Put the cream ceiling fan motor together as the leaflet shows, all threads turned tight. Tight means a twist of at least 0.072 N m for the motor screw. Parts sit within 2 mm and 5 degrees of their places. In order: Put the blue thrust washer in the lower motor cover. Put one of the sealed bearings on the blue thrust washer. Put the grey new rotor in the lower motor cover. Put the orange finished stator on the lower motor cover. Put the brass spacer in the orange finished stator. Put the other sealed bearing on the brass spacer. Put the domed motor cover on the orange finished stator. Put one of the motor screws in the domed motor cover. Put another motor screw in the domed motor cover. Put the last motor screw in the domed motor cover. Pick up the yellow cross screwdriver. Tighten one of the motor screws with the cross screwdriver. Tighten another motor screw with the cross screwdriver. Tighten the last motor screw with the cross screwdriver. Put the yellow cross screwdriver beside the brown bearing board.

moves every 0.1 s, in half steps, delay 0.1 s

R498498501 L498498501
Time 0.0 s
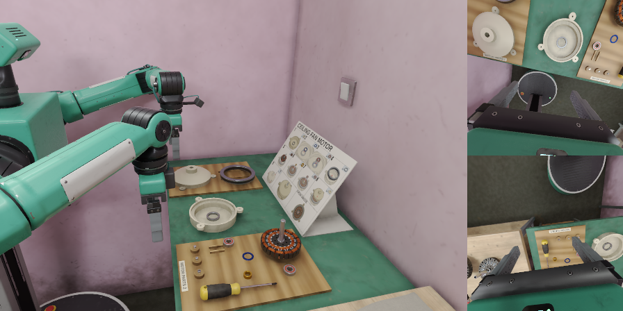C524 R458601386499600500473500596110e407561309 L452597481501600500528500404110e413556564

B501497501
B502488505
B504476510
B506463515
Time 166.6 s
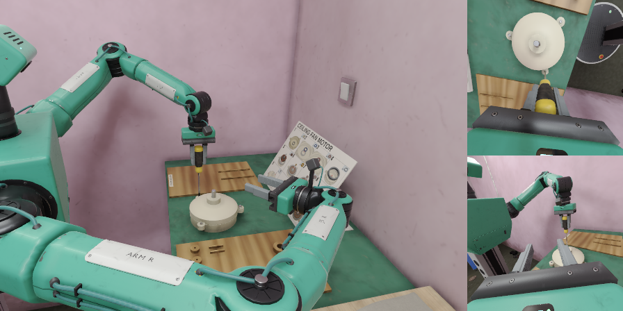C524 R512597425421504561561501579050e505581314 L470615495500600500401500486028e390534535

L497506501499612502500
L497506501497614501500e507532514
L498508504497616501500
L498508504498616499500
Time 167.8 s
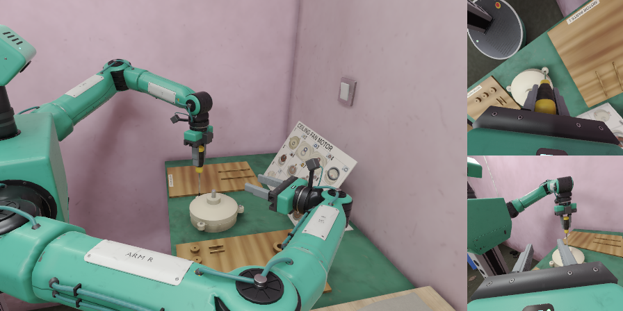C524 R512597425421504561561501579050e505582314 L470615495500600500566500575028e391548541

L500508500499616497500e506524505
L501508498499614497500e506526505
L501508498499614497500e506524505
L501508498497614496500e504524506
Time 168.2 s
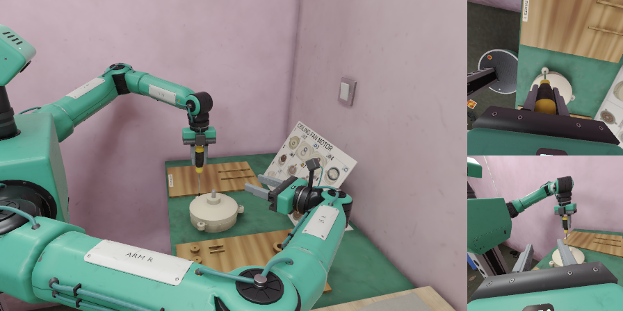C524 R512597425421504561561501579050e505582314 L470615494499600500600501503028e392552542

L500508500496616498500e501524507
L499508497496616498500e501526507
L499508497497616496500e502522505
L499508497497616496500e503518504
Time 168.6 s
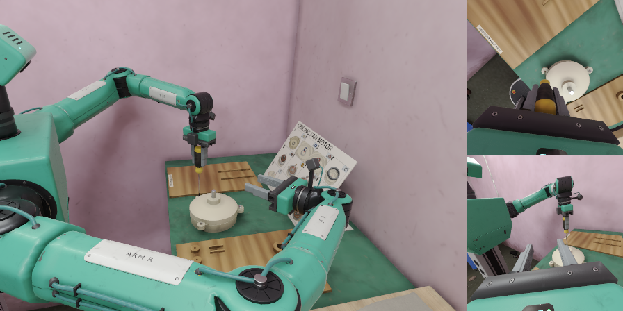C524 R512597425421504561561501579050e505581314 L470615494499600501570501429028e392555543

L498508499496616498500
L498506499496608498500
L498500499496570498500
L499494497496520498500
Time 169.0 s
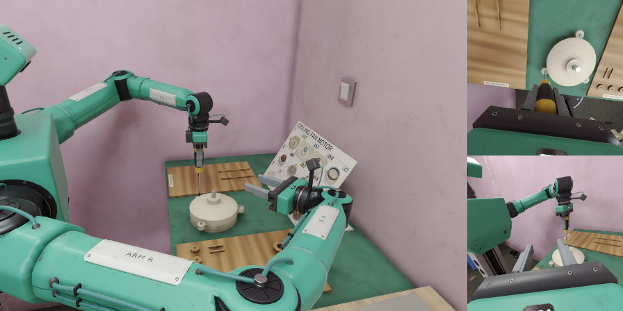C524 R512597425421504561561501579050e505582314 L470615494499600501508501400028e392558544

L499494497499460497500
L499494497499414497500e499488497
L499496497501392498500
L501496498501388498500e500484496
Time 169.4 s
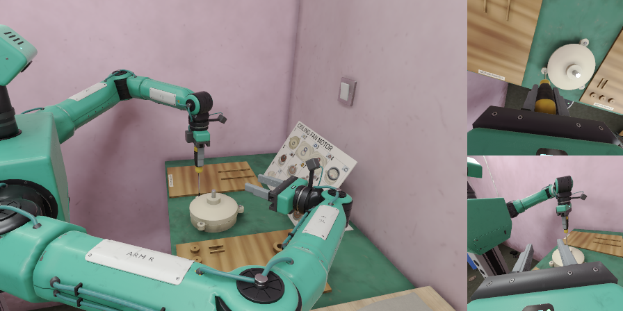C524 R512597425421504561561501579050e505581314 L470615494499600500554500416028e392556543

L500498500501386498500
L501498503501386498500
L499500502501386498500e500484496
L499500502501386498500
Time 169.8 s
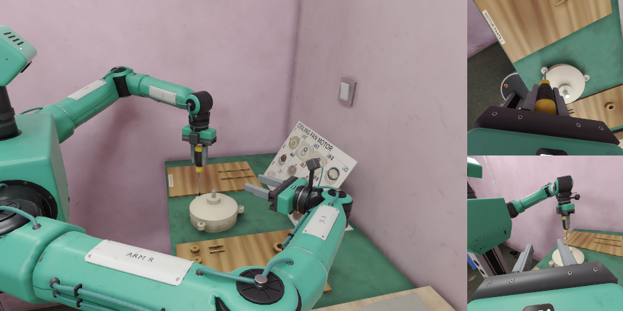C524 R512597425421504561561501579050e505581314 L471615495500600500598500482028e392553543

L499498502501386498500
L499498502501386498500e501484494
L499500502503386499500
L497498501503386499500
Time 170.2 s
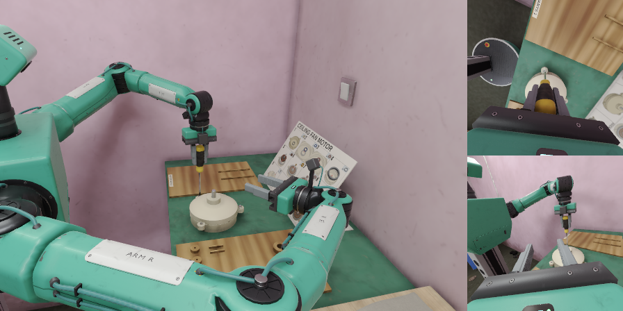C524 R512597425421504561561501579050e505582314 L471615495500600500581500559028e391549541

L497498501501386498500e501482494
L495498502500386500500
L495498502502386501500
L496500500502386501500e503478488
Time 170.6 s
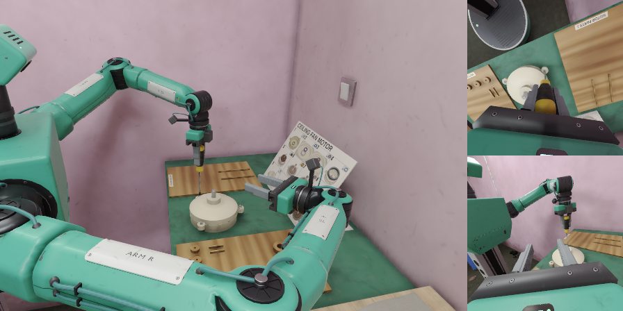C524 R512597425421504561561501579050e505581314 L470615495500600500512500599028e390545541

L496498500503386499500
L496498500503386499500
L496498500502386501500
L496498500502386501500e507474486
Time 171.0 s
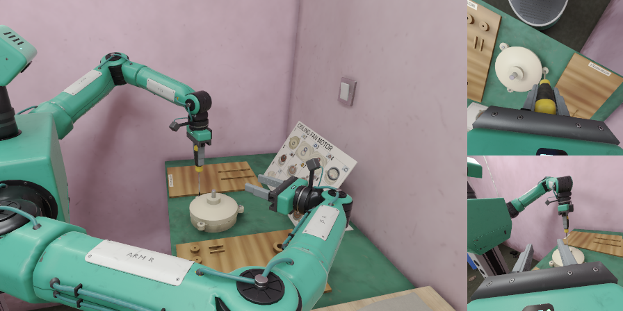C524 R512597425421504561561501579050e505581314 L470615495500600500436500577028e390541539

L496498498502386501500
L496498498502386501500
L496498498502386501500e507474481
L496498498502394501500
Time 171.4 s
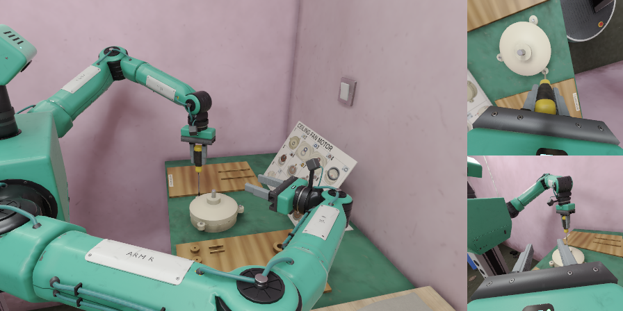C524 R512597425421504561561501579050e505581314 L470615495500600500400500505028e390535535

L496504498502432501500
L498508499500472500500
L497508501
hold
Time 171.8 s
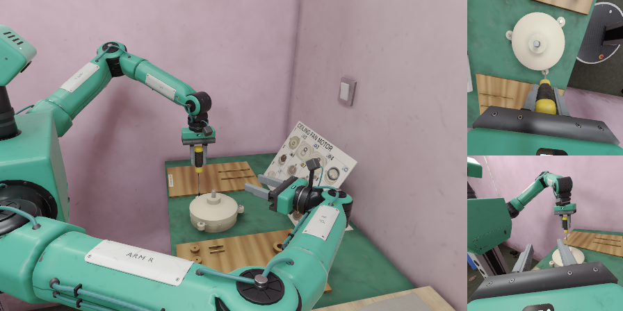C524 R512597425421504561561501579050e505581314 L470615494500600500403500474028e391532534

hold
L497506501500548500500
L497506501500592500500
L496506503498614499500e504532515
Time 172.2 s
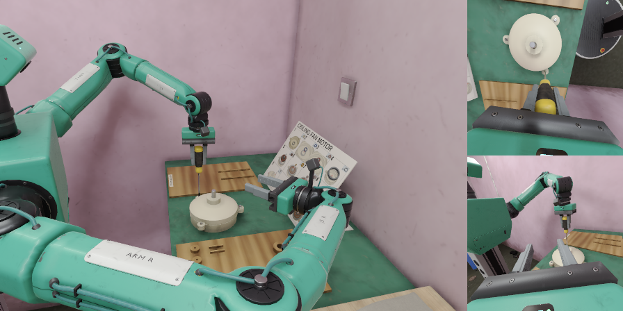C524 R512597425421504561561501579050e505582314 L470615494500600501400500505028e391535535

L498506504498616499500
L498506504498616499500
L499506502500616500500e507530512
L499506502500616500500
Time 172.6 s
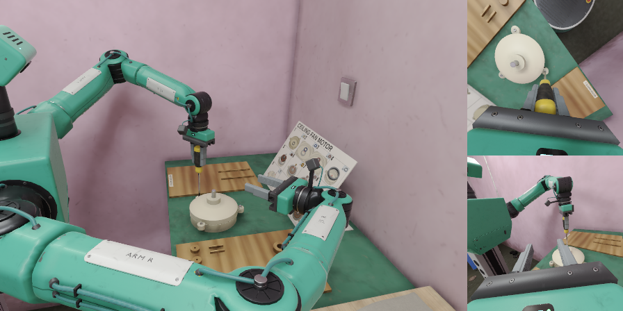C524 R512597425421504561561501579050e505581314 L470615495500600500435500576028e391540538

L499506502500616500500
L499506502498616499500e505528509
L501506503498618499500
L499506502499616497500
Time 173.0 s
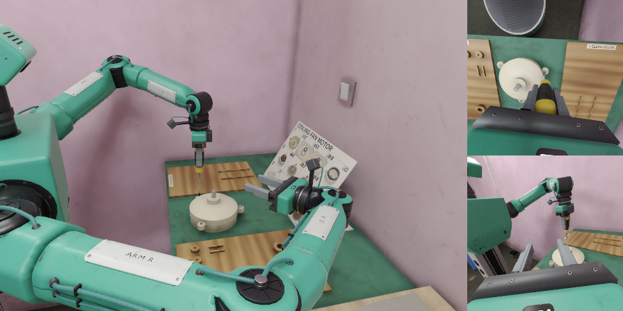C524 R512597425421504561561501579050e505582314 L470615495499600500511500599028e391545540

L500506500499616497500e506524507
L500506500499616497500
L500506500499616497500
L500506500499616497500e504524506
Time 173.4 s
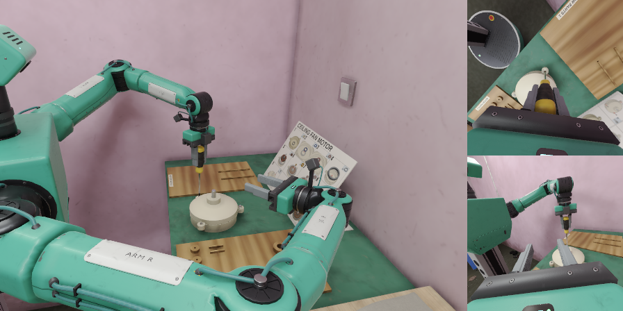C524 R512597425421504561561501579050e505582314 L470615495499600500580500560028e391550542

L500506500499616497500
L501506498497616496500
L501506498496618498500e504522506
L501506498496616498500
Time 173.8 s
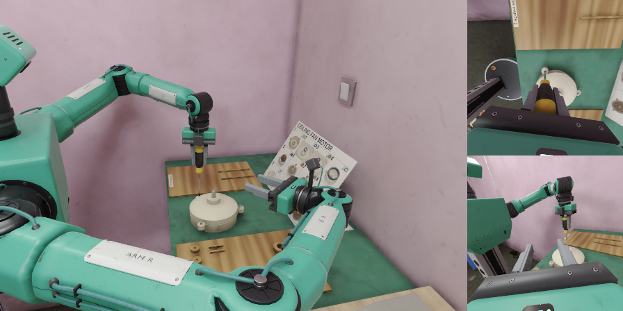C524 R512597425421504561561501579050e505582314 L470616494499600500599501483028e392553542

L499506497497616496500
L499506497497616496500e499522506
L498506499495616497500
L498506499496616498500
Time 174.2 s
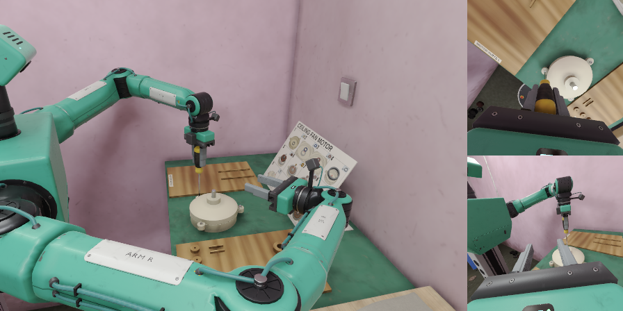C524 R512597425421504561561501579050e505582314 L470616494499600501555501416028e393556543

L496504498496608498500e500516504
L498498499496572498500
L499492497496522498500
L499490497498462499500
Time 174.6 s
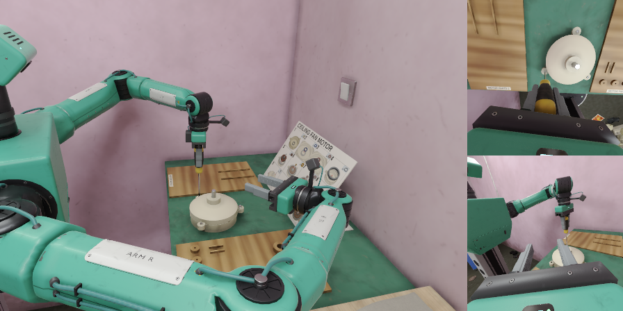C524 R512597425421504561561501579050e505582314 L470615494499600500509501400028e392557544

L499492497499414497500
L500496500501392498500e499488497
L499498502502388501500
L500498500502386501500
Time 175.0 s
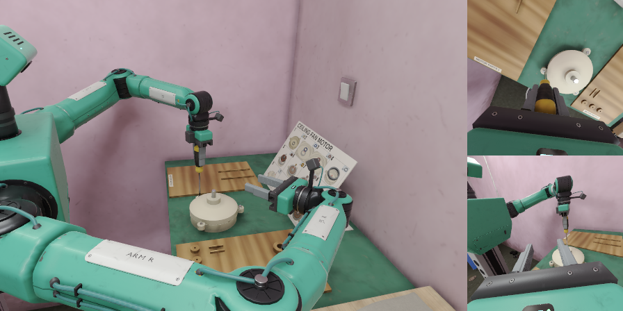C524 R512597425421504561561501579050e505581314 L471615494500600500570500429028e392555543

L499498502500386500500e503484495
L499498502501386498500
L497498501503386499500
L497498501502386501500e501484494
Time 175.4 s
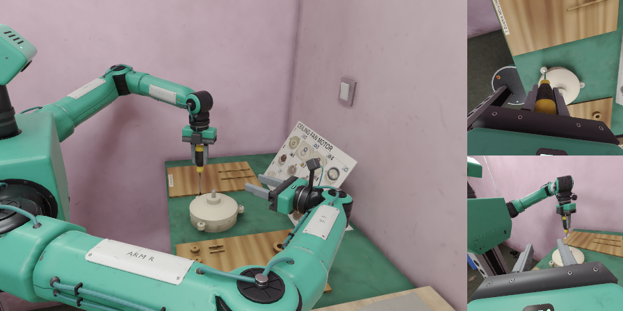C524 R512597425421504561561501579050e505581314 L471615494500600500600500502028e392552542

L496496503500386500500
L496498503500386500500
L496498503503386499500e502480492
L497498501502386501500
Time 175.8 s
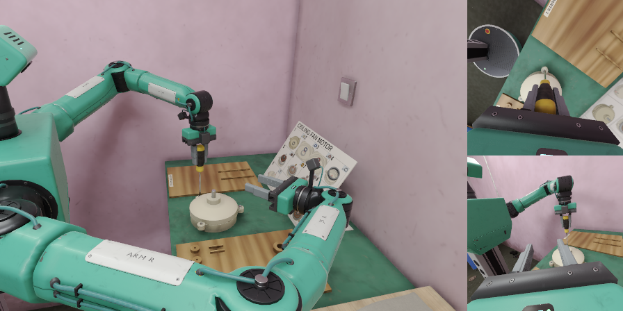C524 R512597425421504561561501579050e505582314 L471615495500600500567500575028e391548541

L496498500502386501500
L496498500502386501500e502480492
L496498500503386499500
L496496500503386499500
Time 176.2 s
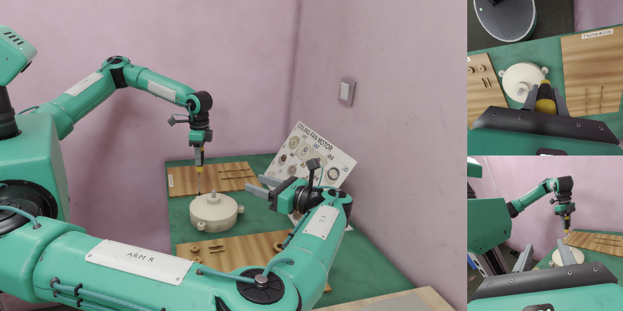C524 R512597425421504561561501579050e505581314 L470615495500600500491500600028e390543540

L494498499500386500500e503478488
L496498500500386500500
L496498498502388501500
L496498498502386501500e506474483
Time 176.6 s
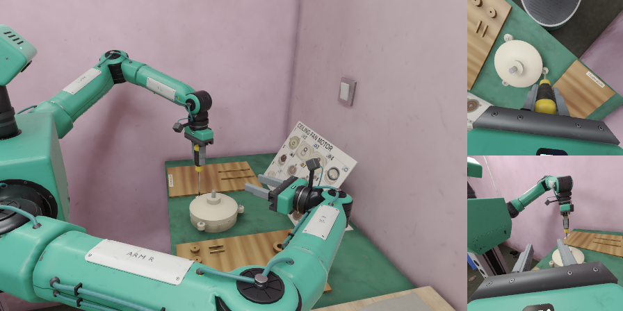C524 R512597425421504561561501579050e505581314 L470615495500600500421500562028e390538537

L496498498503386499500
L496496498503386499500
L496498498502394501500
L498504499500432500500
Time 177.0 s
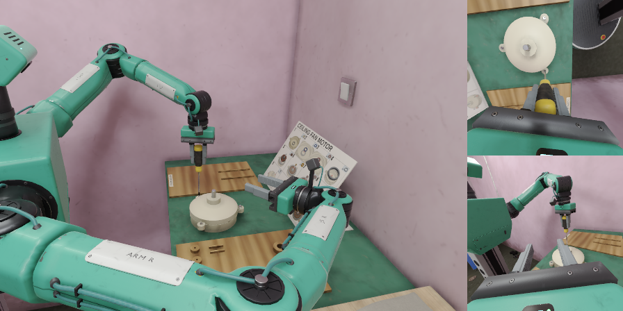C524 R512597425421504561561501579050e505582314 L470615495499600500401500487028e390533534

L498510499500474500500
hold
hold
L497504501500500500500
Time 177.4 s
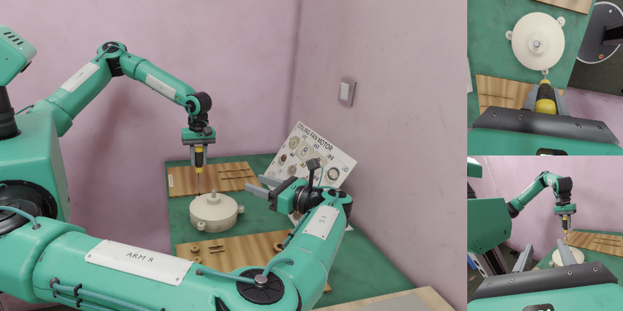C524 R512597425421504561561501579050e505582314 L470616494500600500403500475028e391532534

hold
L497504501500508500500
L496504503500546500500e504512506
L496506503498588499500
L496506503498610499500
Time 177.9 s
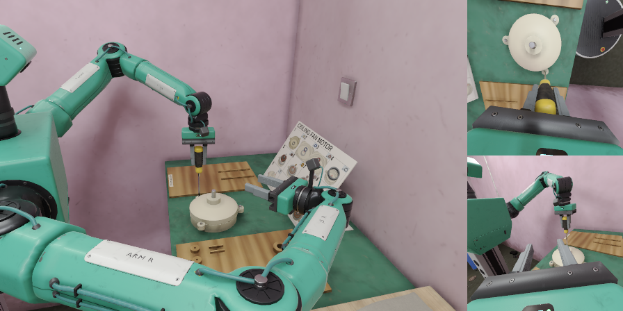C524 R512597425421504561561501579050e505581314 L470616495500600500400500505028e390534535

L498506504500616500500e507532514
L499506502500616500500
L499506502500616500500
L499506502500616500500e506528511
